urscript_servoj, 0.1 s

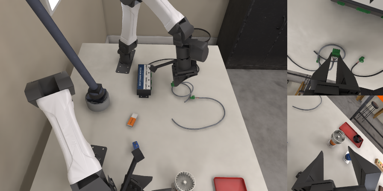R joints -52 -22 146 43 39 66, 293 -343 915, 71 36 -61, 70 -48 53, 75. L joints 29 8 114 47 93 39, 324 133 842, 20 -5 -98, -17 98 -8, 19. Camera 277 -541 1524, -9 64 -76, 99 15 1
servoj([-0.9099, -0.3881, 2.5395, 0.7451, 0.6817, 1.1484]) # right
rq_move(0) # right
servoj([0.5037, 0.1382, 1.9827, 0.8224, 1.6238, 0.6804]) # left
rq_move(189) # left

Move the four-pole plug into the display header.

servoj([0.5057, 0.1527, 1.9832, 0.8842, 1.5991, 0.6705]) # left
rq_move(205) # left
